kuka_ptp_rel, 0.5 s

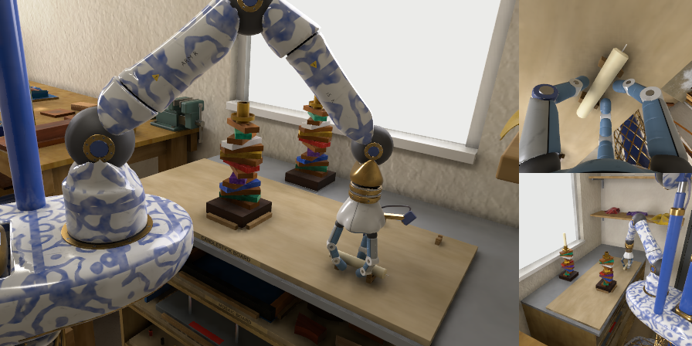R joints 13 41 -17 101 17 40 117, 491 -207 40, 0 0 -100, -91 -41 0, 36, tips 0 -36 147, 19 10 147, -18 11 147. Torso joints 577. Base. Camera -49 -721 499, 48 80 -36, 87 -49 5

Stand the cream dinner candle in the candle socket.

GRIP(11.8)
SET_thumb({thumb_x 0.0, thumb_y 17.7, thumb_z 2.5})
SET_index({index_x -11.9, index_y -6.0, index_z 0.1})
SET_middle({middle_x 11.2, middle_y -7.2, middle_z -0.9})
